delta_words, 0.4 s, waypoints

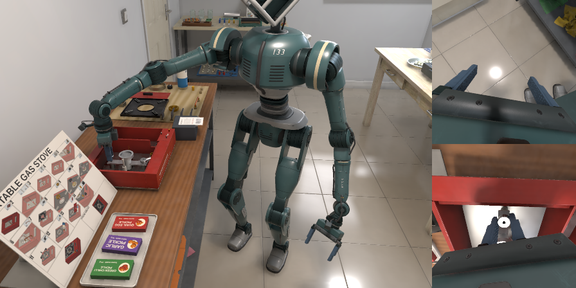R -436 745 1103, 0 100 0, -17 0 99, 24. L 436 1149 964, -41 84 -34, -60 2 80, 110. Base. Camera 1618, 0 53 85, 100 1 0

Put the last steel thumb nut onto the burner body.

R down 4 tipleft 1 close 24 L right 1 B501500500
